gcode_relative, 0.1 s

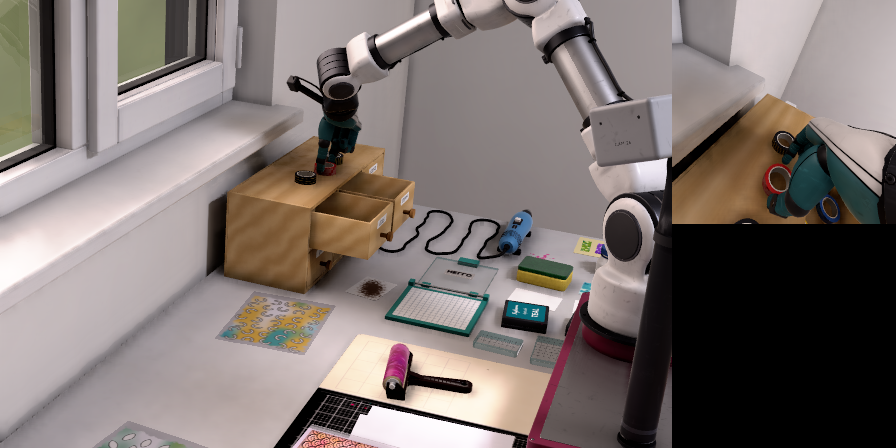R 895 -429 187, 18 0 -98, -2 -100 0, 28, tips 15 17 124, 15 77 126, 6 43 74, -10 40 66. Camera 240 1503 831, 29 -89 -35, -94 -33 7

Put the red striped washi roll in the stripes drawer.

G91 G1 X0.2 Y0.2 Z-2.0 A0.0 B0.0 C0.0 S22.1
M100 (index) 0.0 -2.1 0.0
